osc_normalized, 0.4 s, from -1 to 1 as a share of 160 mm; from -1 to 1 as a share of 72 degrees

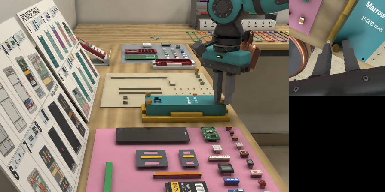R 605 -194 879, 0 0 -100, 82 -57 0, 21. Camera 606 818 1208, 18 -93 -31, -98 -19 1

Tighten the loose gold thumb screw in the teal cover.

[-0.005, -0.001, 0.002, 0.001, -0.002, 0.652, 0.61]
